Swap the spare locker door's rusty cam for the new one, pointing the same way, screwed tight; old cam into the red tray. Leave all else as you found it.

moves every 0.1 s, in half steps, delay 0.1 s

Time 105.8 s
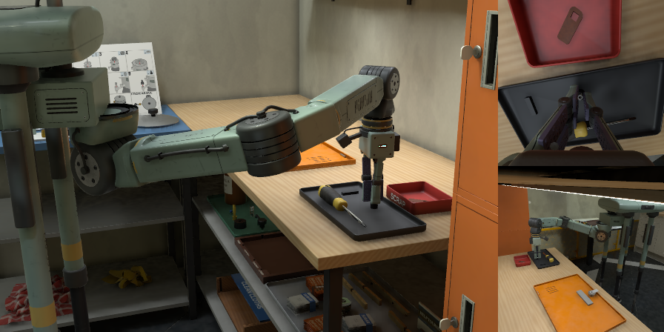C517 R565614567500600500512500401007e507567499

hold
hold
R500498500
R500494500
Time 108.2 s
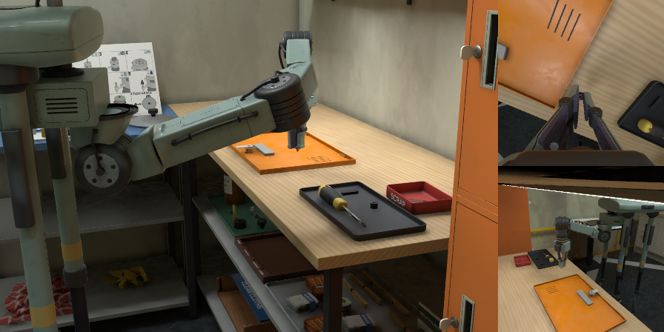C517 R526601640500600499576499435007e514559556

R443500607502468500500
R443502607502470500500
R440502611502470498500
R443502605500470498500
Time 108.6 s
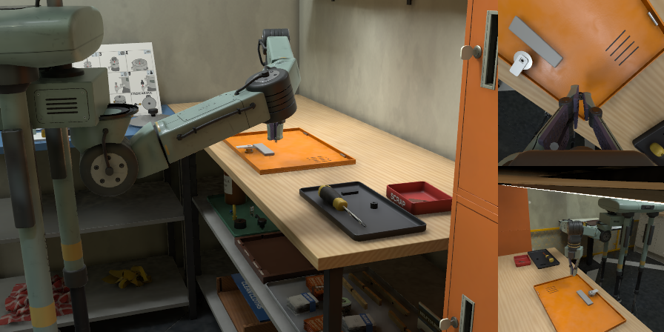C517 R512601664499600499589500454007e507560579

R444504601500470498500
R450506592502472500500
R462510572502478500500
R474514552502486498500
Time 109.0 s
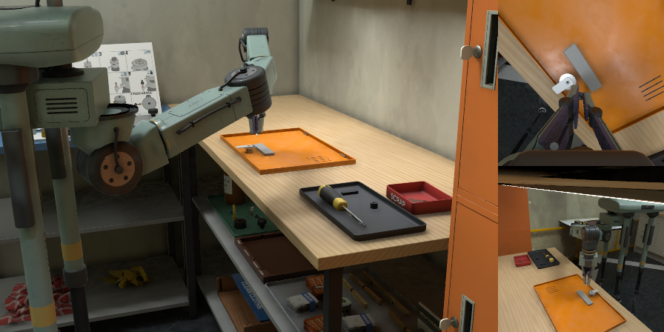C517 R501602685499600499597500475007e493561599

R489518526502494498500
R499520508
R502518500
R500510500
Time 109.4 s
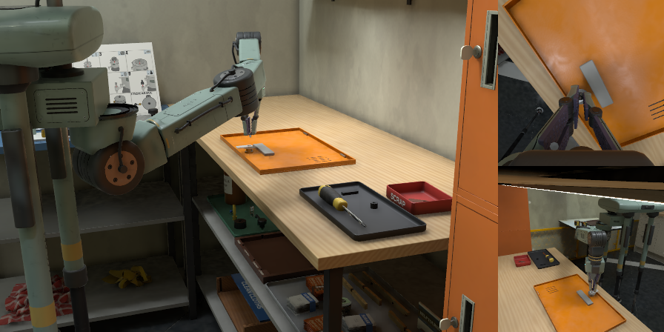C517 R498606690500600500598500479007e492563602

hold
hold
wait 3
R500502498500498500500
R499504494
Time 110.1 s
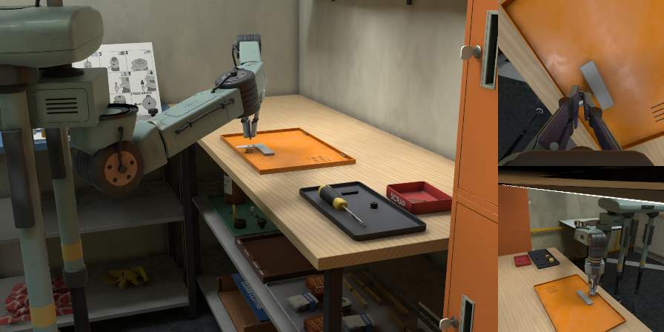C517 R498607690500600500598500479007e492564602

R498506491
R498504491500498500500
R498504491
R498504491
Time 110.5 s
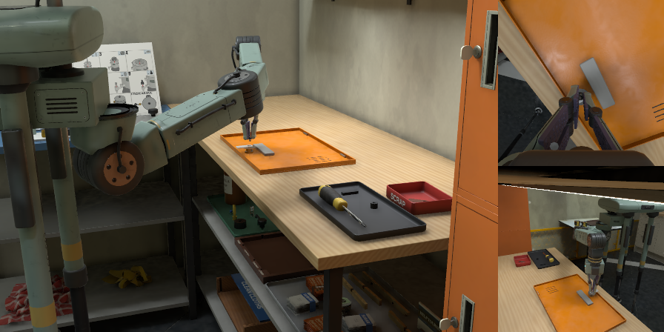C517 R498608688500600500598500481007e494564599

R498506491500498500500
R498506491
R500506492
R501506494
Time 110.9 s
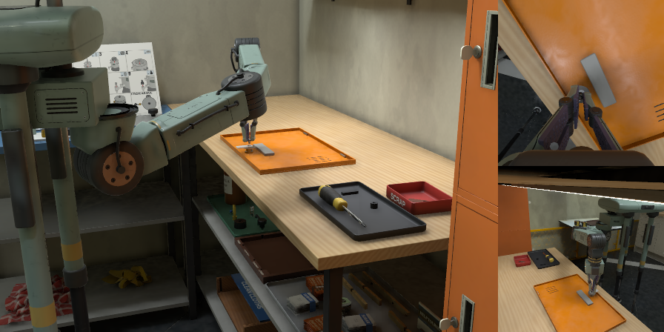C517 R497609686500600500598500482007e496564597

R498508498
R498506500500498500500
R500504500
R500506500
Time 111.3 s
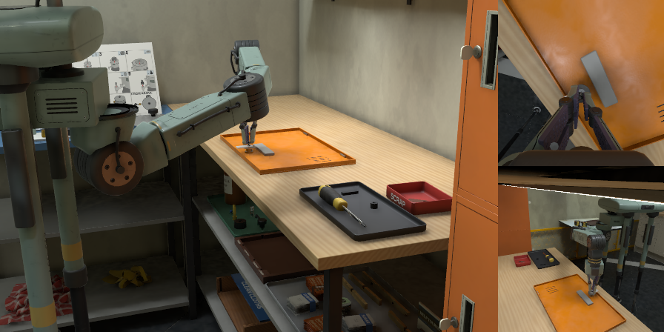C517 R497610686500600500598500482007e497565597

hold
R500506500
R500504500
R500500500
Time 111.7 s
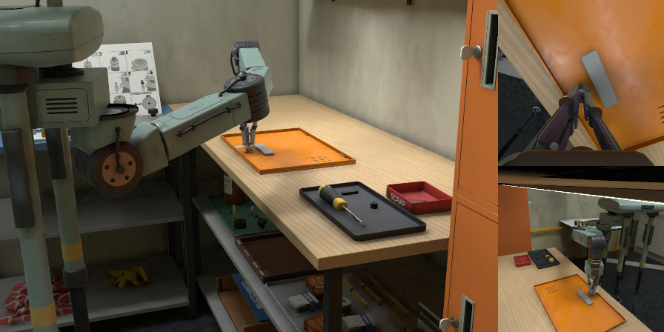C517 R497611686500600500598500482006e497565596

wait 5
R500500502
R500500502500508500500
R500500500500546500500
R500500500500588500500
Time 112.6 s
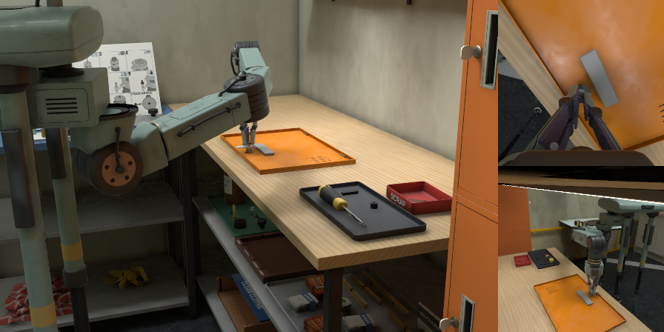C517 R497611686500600500595500467006e497565597

R500500500500604500500
R500500500500606500500
R500500500500608500500
R500500500500612500500
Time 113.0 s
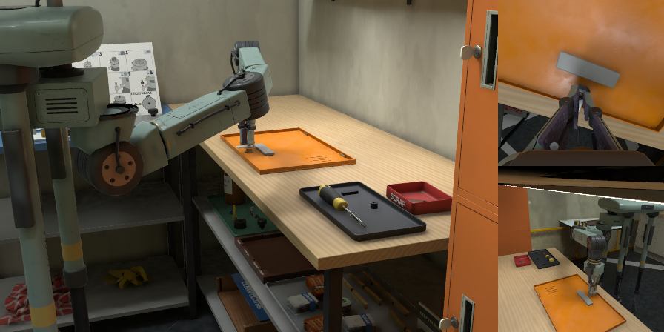C517 R497611686500600500542500409006e497564596

R500500500502610498500
R500500500502610498500
R500500502500610500500
R500500502500610500500
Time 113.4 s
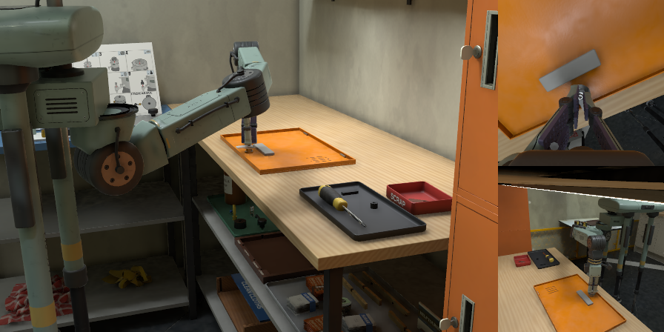C517 R497611686500600500461500408006e496562596

R500500500500608500500
R500500500502608500500
R500500500500610500500
R500500500500608500500
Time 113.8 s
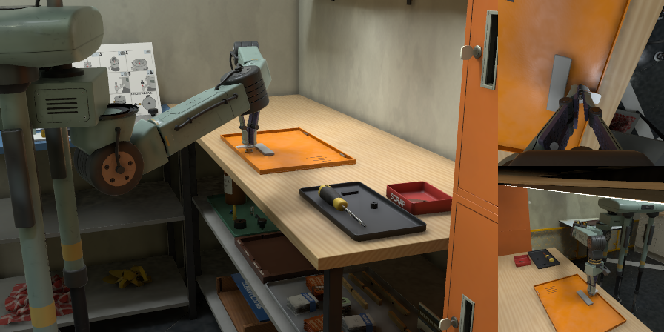C517 R496611686500600500406500466006e496560596

R500500500500610500500
R500500500500608500500
R500500500500610500500
R500500500500608500500
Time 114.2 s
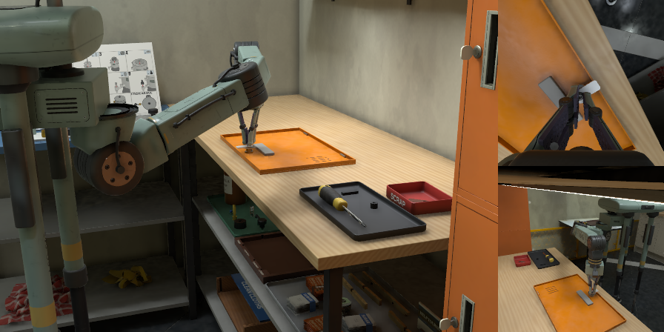C517 R496611686500600500411500546006e495558596

R500500500500608500500
R500500500500606500500
R500500500500608500500
R500500500500610500500
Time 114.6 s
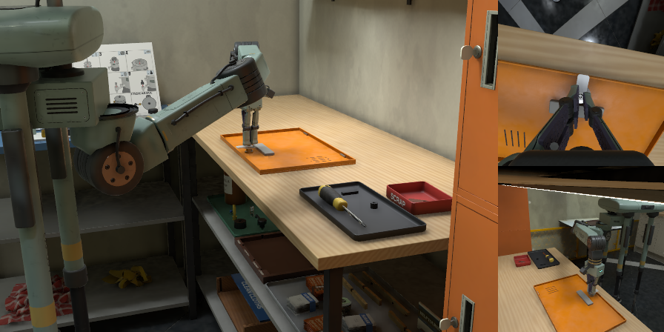C517 R497611686500600500474500597006e494556596

R500500500500608500500
R500500500500608500500
R500500500500610500500
R500500500500610500500e498498500
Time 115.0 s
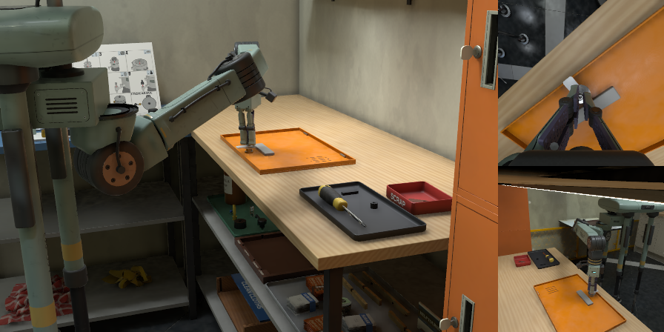C517 R497611686500600500554500584006e493553596

R500500500500608500500
R500500500500602500500
R500500500500564500500
hold
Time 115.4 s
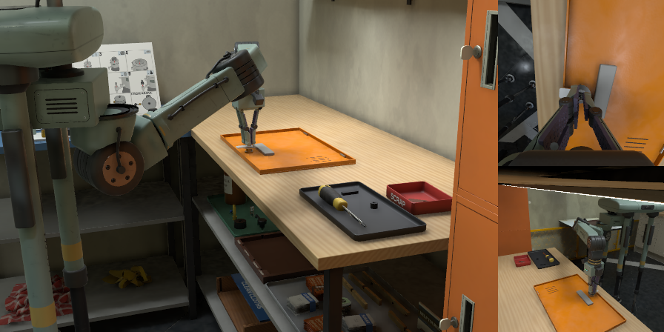C517 R497611686500600500595500531006e492552596

hold
hold
R500500500502500500512
hold
R500500502500500500500
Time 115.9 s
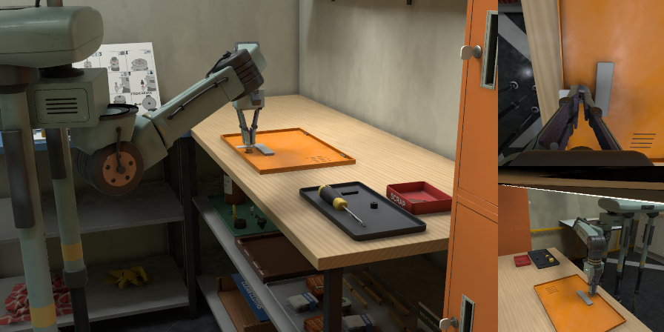C517 R497611686500600500595500530008e493552595

hold
hold
hold
R500500498500476500500
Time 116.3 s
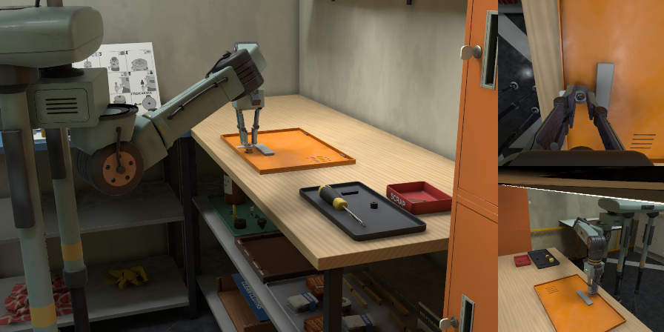C517 R497611686500600500595500530019e492552596

R500500500500432500500
R500500500500402500500
R500502500500392500500
R500500500500392500500
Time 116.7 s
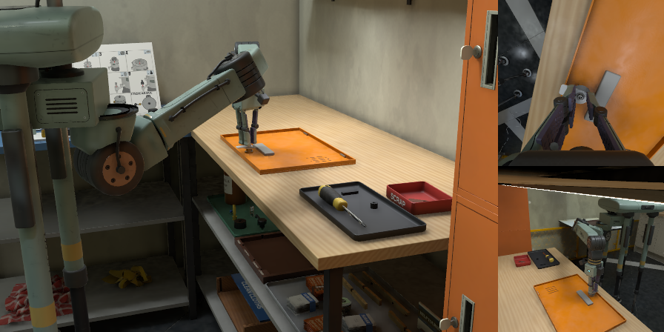C517 R497611686500600500566500575018e494554596

R498500502498392500500
R498500502500394500500
R498500500500390500500
R500502498500390500500
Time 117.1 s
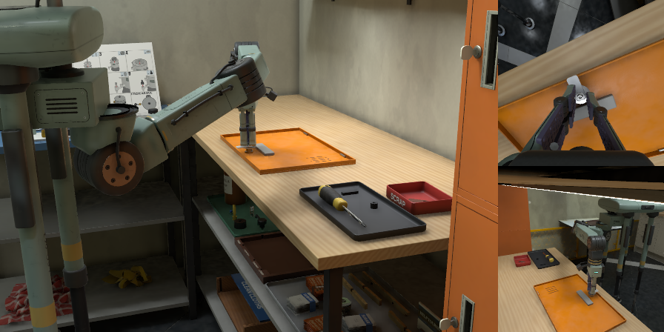C517 R497611686500600500489500599019e495557596

R498500500500392500500
R498500500500392500500
R500500500500390500500
R500500500500392500500
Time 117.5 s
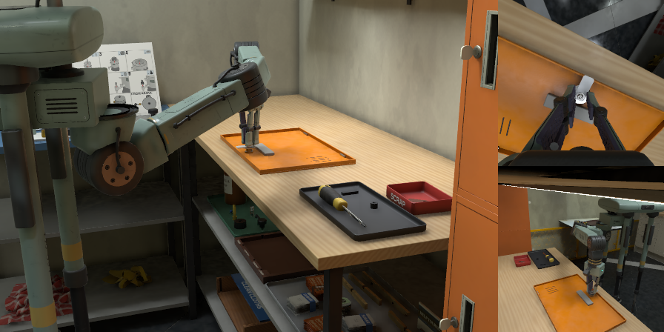C517 R497611686500600500419500559019e495560596

R500500500500392500500
R498500498500390500500
R500500498500388500500
R500500498500390500500
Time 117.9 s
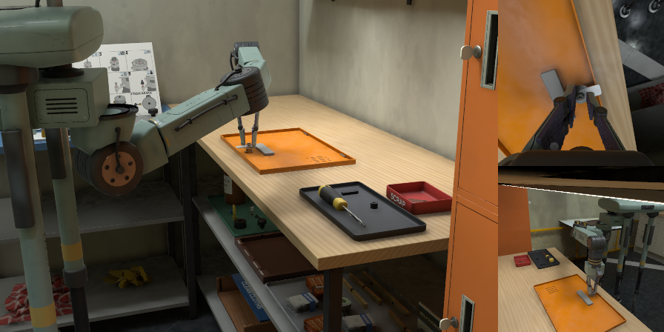C517 R496611686500600500402500481019e496562596

R500500500500390500500
R500500500500390500500
R502500498500392500500
R500500500500392500500
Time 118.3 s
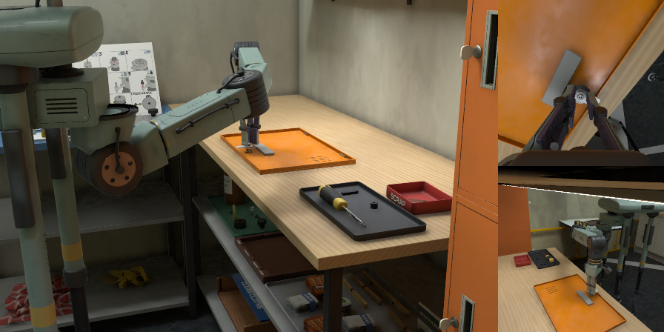C517 R497611686500600500449500414018e497564596

R500502500500392500500
R502502500500388500500
R502500500500390500500
R500498500500392498500
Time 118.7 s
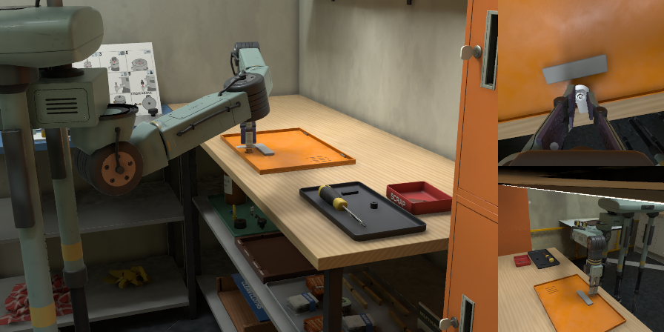C517 R497611686500600500529500404018e497565596

R500500500500392498500
R502500500498390500500
R502500502498392500500
R500500502500418500500
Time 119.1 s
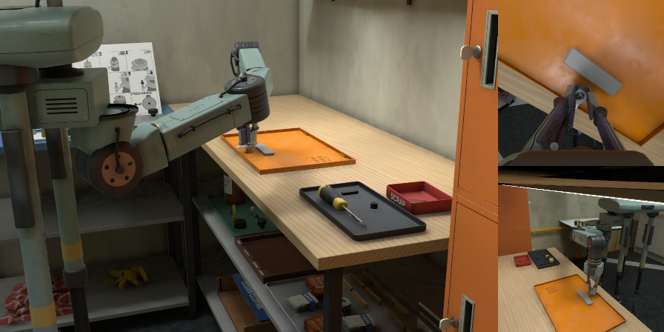C517 R497611686500600500590500456019e497566597

R500500500500462500500
hold
hold
R500500500500500500488
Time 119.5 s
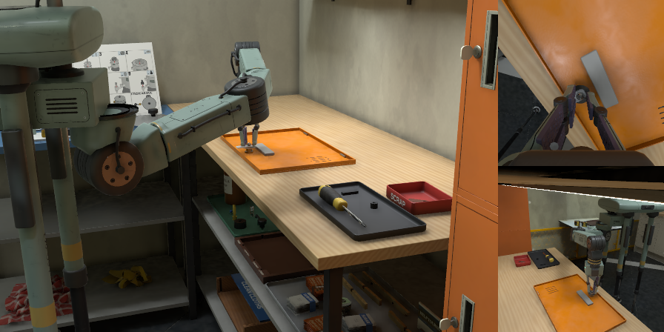C517 R497611686500600500598500482019e497567597

hold
hold
hold
hold
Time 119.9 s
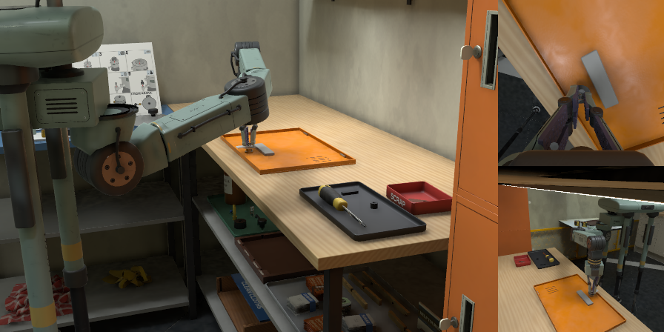C517 R497611686500600500598500483008e497567597

hold
R500500500500508500497
R500500500500546500500
R500500500500586500500
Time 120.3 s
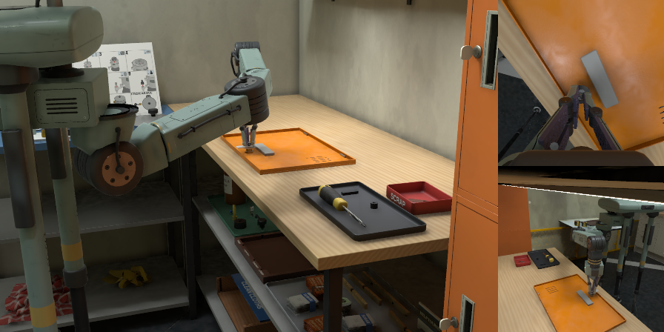C517 R497611686500600500597500475007e497566597

R498500500500604500500
R498500500500610500500
R498500500500608500500
R498500500500608500500
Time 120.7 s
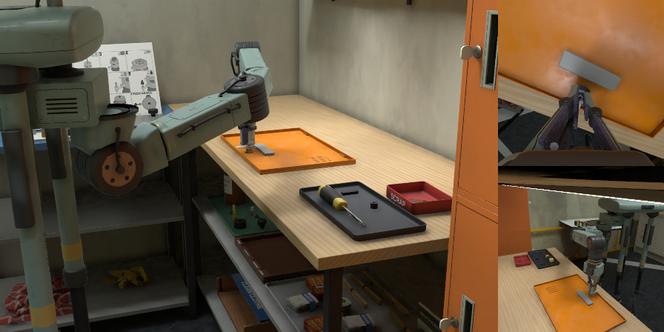C517 R497611686500600500551500414006e497565597

R498500500500608500500
R498500500500610498500
R498500500500608498500
R498500502502608500500
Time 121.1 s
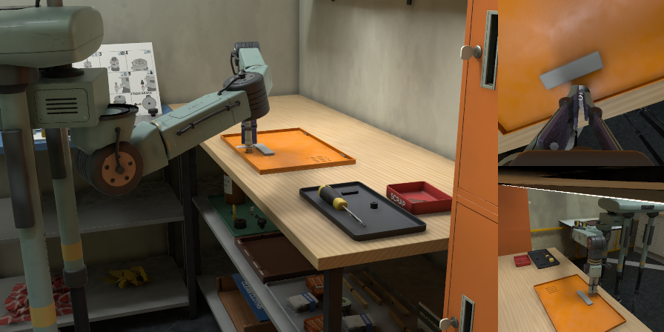C517 R497611685500600500472500404006e497564596

R500500502502612500500
R500500502500608500500
R500500502500610500500
R500500502500606500500
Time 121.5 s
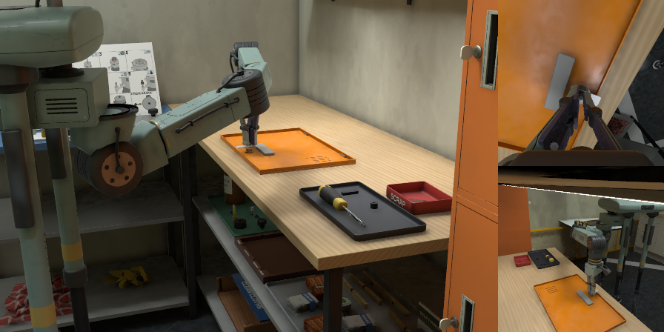C517 R496611686500600500410500457006e496562596

R500500502500608500500
R500500502500608500500
R500500502502608500500
R502500502500608500500
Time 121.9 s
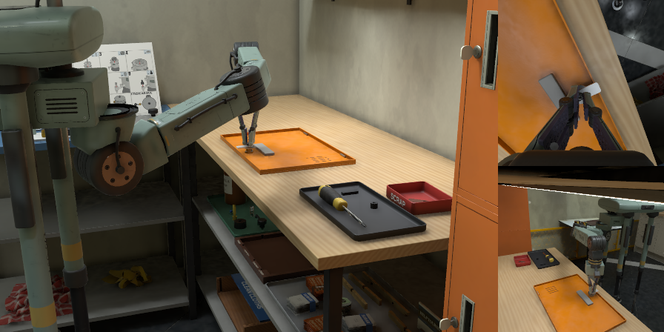C517 R496611686500600500407500537006e496560596

R502500500500608500500
R502500500500610500500
R502500500500608500500
R502500500500610500500
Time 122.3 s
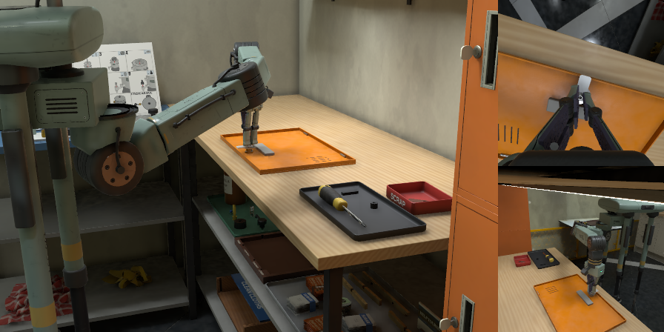C517 R497611686500600500464500593006e495558596

R502500500500608500500
R502500500500608500500
R500500498500610500500
R500500498500610500500
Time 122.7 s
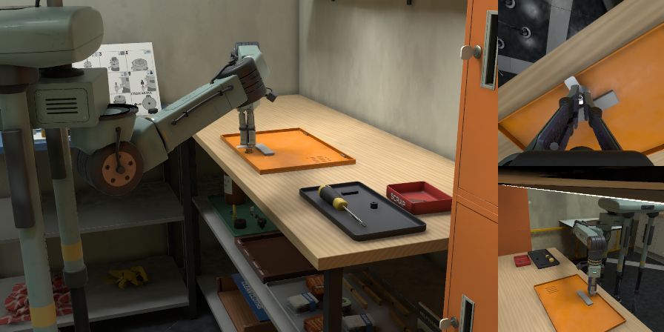C517 R497611686500600500545500589006e494555596

R500500498500608500500
R500500498500602500500
R500500498500564500500
R500500500500520500500
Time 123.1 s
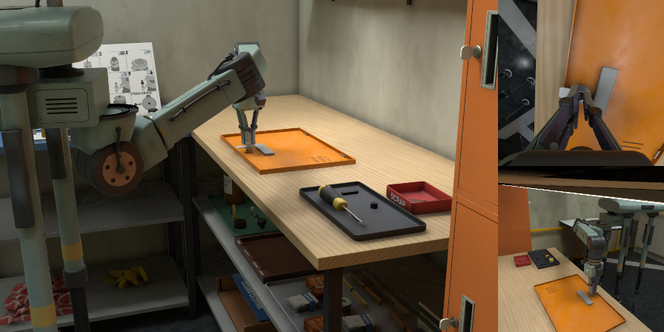C517 R497611686500600500594500534006e493553596

hold
hold
R500500500500500500513
hold
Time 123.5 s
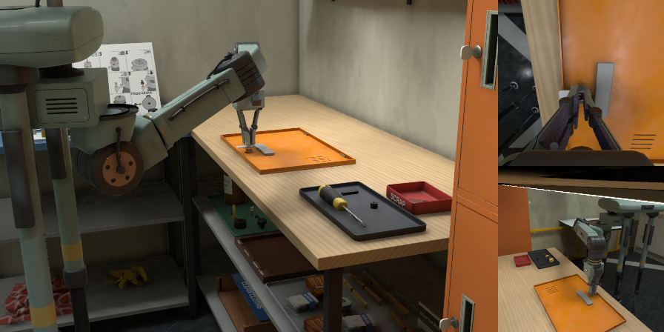C517 R497611686500600500595500530006e493553596

hold
hold
R500500500500492500500
R500500500500454500500
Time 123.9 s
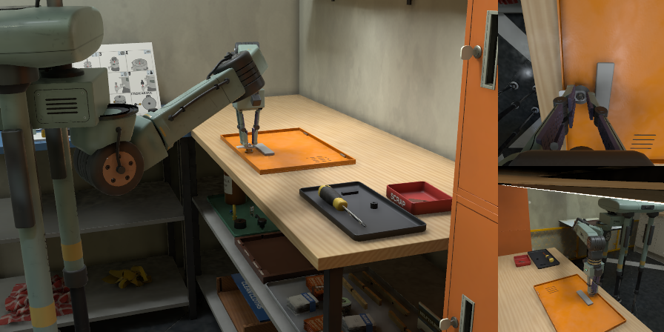C517 R497612686500600500595500531019e493553596

R500500500500414500500
R500500500500396500500
R498500500500392500500
R498500502500388500500
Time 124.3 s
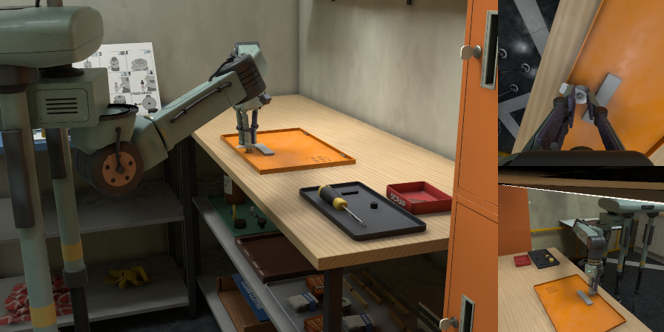C517 R497611686500600500558500581019e494556596

R498500500500388500500
R500500500500392500500
R500502500500394500500
R498500500500390498500
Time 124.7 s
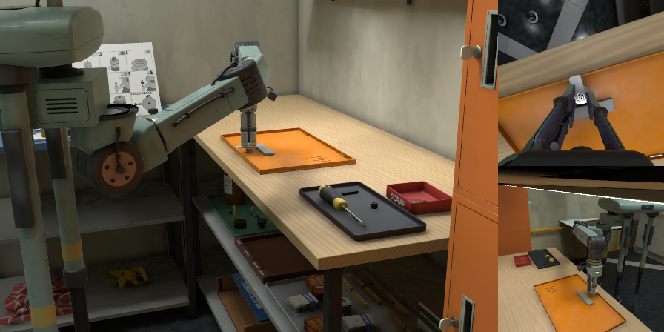C517 R497611686500600500478500598019e495558596

R498500500500392498500
R498500500500390500500
R498502500500392500500
R500500498500390500500
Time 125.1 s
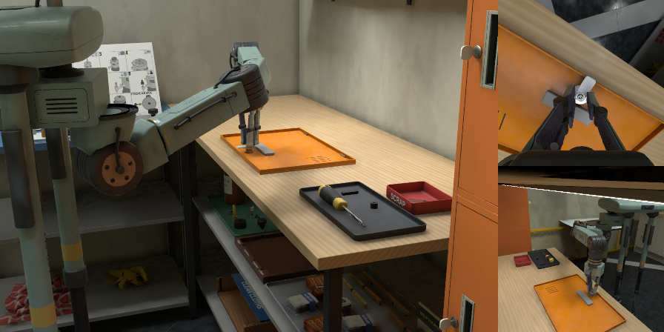C517 R496612686500600500414500550019e496561596

R500500498498390500500
R500500500498392500500
R500500500500390500500
R500500498500392500500
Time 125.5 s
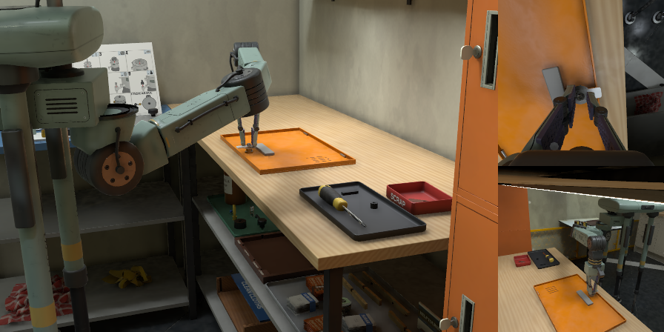C517 R496612686500600500404500470019e496563596

R502500498500390500500
R500500500500392500500
R502500500500390500500
R502500500500390500500
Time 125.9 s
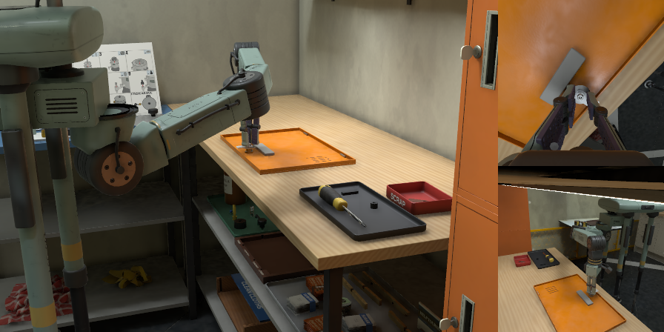C517 R496611686500600500457500410019e497564596

R502500500500390500500
R500500500500392500500
R500500500498392500500
R502500500498392498500
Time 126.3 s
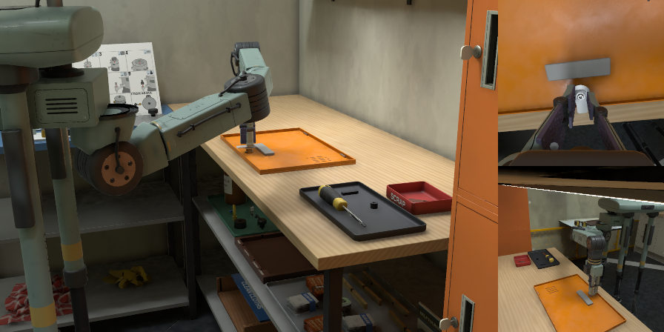C517 R497611686500600500539500408019e497566597

R500500500500392500500
R500500500500390500500
R502500502500398500500
R500500502500436500500
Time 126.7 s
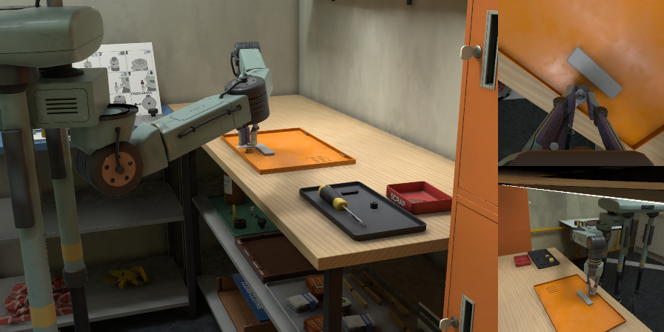C517 R497611686500600500594500465019e497567597

R500500500500478500500
R500500500
hold
R500500500500502500488
